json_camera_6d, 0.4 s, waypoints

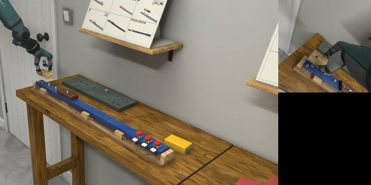R -466 -104 1625, -7 91 41, 71 -24 66, 19, tips 15 24 124, 16 71 126, 7 44 63. Base. Camera 1547, 5 -92 -39
{"arm": {"position": [-0.466, -0.104, 1.625], "rotation": [-0.700, -0.342, 0.627, 0.711, -0.243, 0.660], "gripper": 0.019, "thumb": [0.015, 0.024, 0.124], "index": [0.016, 0.071, 0.126], "middle": [0.007, 0.044, 0.063]}, "base": [0.000, 0.000, 0.000]}

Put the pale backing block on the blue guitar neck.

{"arm": {"position": [-0.464, -0.103, 1.623], "rotation": [-0.699, -0.346, 0.625, 0.711, -0.243, 0.660], "gripper": 0.004, "thumb": [0.017, 0.041, 0.120], "index": [0.017, 0.054, 0.121], "middle": [0.007, 0.045, 0.063]}, "base": [0.076, 0.000, -0.002]}
